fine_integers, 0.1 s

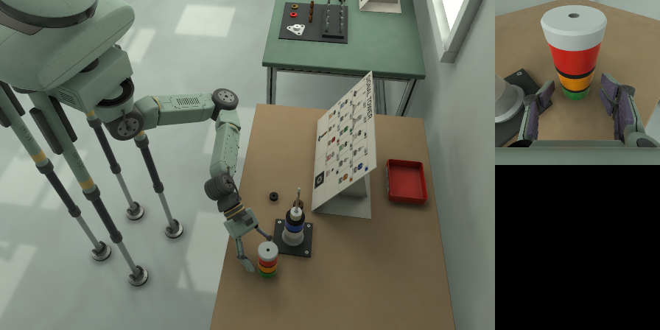R 773 -105 39, 76 -35 -55, -42 -91 0, 78. Base. Camera 1019 -577 1147, -32 53 -78, 87 49 -2
77323,-10469,3853,25389,-5564,13773,7803,0,0,0

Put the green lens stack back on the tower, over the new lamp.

78203,-10936,3512,25367,-5548,13798,4903,-18,-7,0
